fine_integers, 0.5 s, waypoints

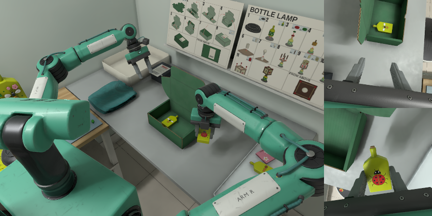R 560 -139 124, 0 0 -100, 34 -94 0, 47. L 692 255 210, -10 -46 -88, -98 21 -1, 56. Base. Camera -18 -377 837, 58 45 -67, 57 -82 -5
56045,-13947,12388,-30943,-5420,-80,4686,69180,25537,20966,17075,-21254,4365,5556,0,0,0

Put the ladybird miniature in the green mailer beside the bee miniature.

60924,-686,9862,-31204,2986,-103,3385,69162,25633,20908,17076,-21258,4358,5556,-3,-1,-2
